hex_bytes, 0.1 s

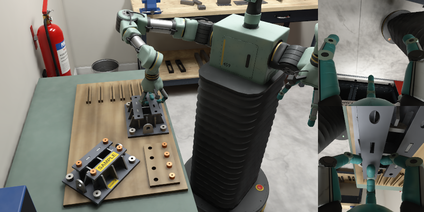R -35 798 1113, -2 98 20, -97 -7 25, 23, tips 0 -29 134, 24 17 134, 0 0 123. L 458 567 761, 0 100 0, -76 0 65, 142, tips 0 82 147, 71 -41 147, -71 -41 147. Base. Camera 1753, 0 60 80, 100 1 0

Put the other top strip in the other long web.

7FC7FF8127FE7EE829F23800800800800800800800800800800800800800800800000800800800800800800800800800800800800
